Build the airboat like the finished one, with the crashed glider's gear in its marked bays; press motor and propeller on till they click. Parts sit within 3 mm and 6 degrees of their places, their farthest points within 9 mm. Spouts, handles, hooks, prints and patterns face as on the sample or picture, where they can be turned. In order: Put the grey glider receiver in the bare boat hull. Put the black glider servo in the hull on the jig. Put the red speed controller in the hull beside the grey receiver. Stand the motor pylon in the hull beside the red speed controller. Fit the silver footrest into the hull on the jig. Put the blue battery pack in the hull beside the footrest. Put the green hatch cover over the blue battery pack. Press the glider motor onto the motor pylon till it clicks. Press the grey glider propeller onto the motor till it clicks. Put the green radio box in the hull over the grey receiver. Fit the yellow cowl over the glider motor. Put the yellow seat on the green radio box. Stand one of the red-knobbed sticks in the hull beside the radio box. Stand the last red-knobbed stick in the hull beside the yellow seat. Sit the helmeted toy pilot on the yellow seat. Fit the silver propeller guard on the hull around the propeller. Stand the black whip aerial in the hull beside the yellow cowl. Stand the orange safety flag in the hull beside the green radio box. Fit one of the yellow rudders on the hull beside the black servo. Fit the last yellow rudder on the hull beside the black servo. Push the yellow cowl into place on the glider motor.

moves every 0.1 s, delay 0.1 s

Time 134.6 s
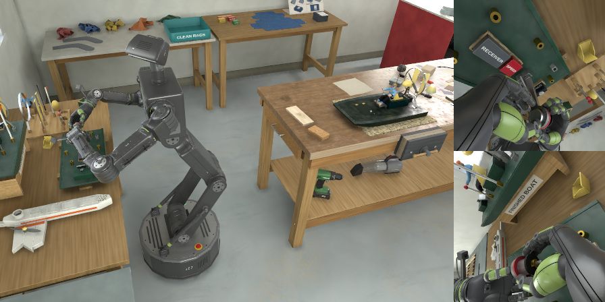C539 R313764635527503404416551478036t515520624i524570625m507572625r490542557l478541552e382778724 L317765625467496594499400495022t516470624i521434625m504432625r488432622l472430609e384741523

R499499505501499500500t500501500m500499500r500500504l500500503 Li500498500
R498499508500498500500t500503500m500497500r500500504l500500503 Lt499507501m500499500
R498498510500498500500t500503500r500500502l500500502 Lt500503501i500499500
R499498510500498500500t500507500i500495500m500494500r500499503l501499503 Lt500501500
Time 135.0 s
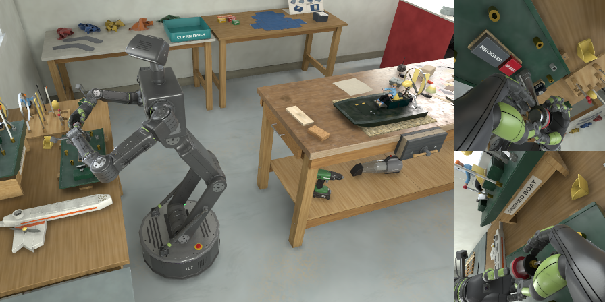C539 R312764637528503404417551477045t515516624i524575625m506576625r490541563l478540557e382777725 L317765625467496594499400495026t515474624i521433625m504433626r488432622l472430609e384741523

R499499509500498500500t500512500i500489500m500488500l501499502 Lt501499500
R498499509500498500500t500511500i500489500m500488500
Rt500510500i500490500m500495500
Rt500503500i500496500m500495500
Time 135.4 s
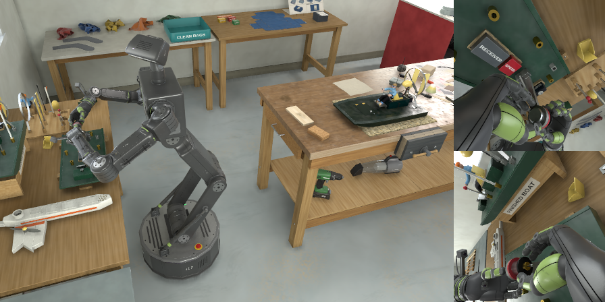C539 R311764641531503405418551475024t515527624i524566625m506566626r490540566l479539560e382776726 L317765625467496594499400495027t515474625i521432625m504433625r488432622l472430609e384741523

Rt500503500i500497500
R502499498t500502499m500498499
Rt501510497i499495499m500495498r500500498l500501498
Rr500500497l500500497
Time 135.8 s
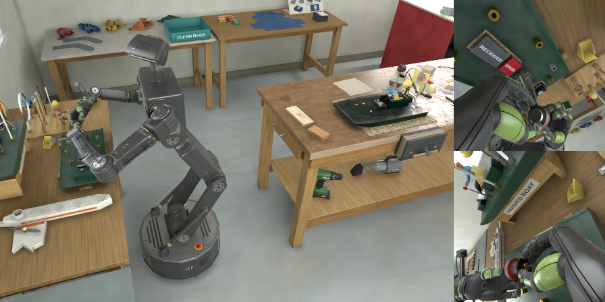C539 R311764642531503405418551475014t515532624i524561625m506561625r490540566l479539560e382776726 L317765625467496594499400495027t515474625i521432625m504433625r488432622l472430609e384741523

Rt500504499i499497499m500498499r500500497
Rr500500498l500500498
Rt499500500m500499500r500501498l500501498
Rt499494502i501504501m500503501r500500502l500500502
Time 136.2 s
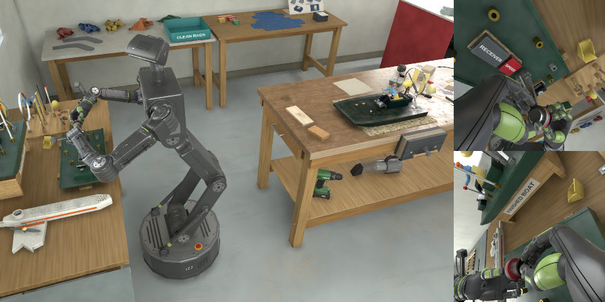C539 R311764642531503405418551475004t516538622i523557624m506558624r490540563l479539557e382776726 L317765625467496594499400495027t515474625i521432625m504433625r488432622l472430609e384741523

Rt499493503m500503502r500500502l501499503
Rt499493502r500499503
Rt500498501r500500502l500500502
hold
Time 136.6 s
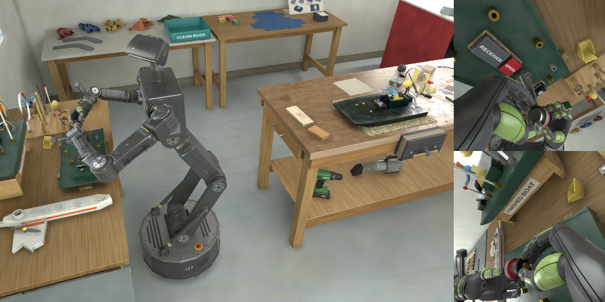C539 R311764642531503405418551475014t515531625i524561625m506561625r490540565l479539559e382776726 L317765625467496594499400495027t515474625i521432625m504433625r488432622l472430609e384741523

Rt500501500
R502502500498500500500
R503503499498499499500
R503501497
R503498495 L501499500
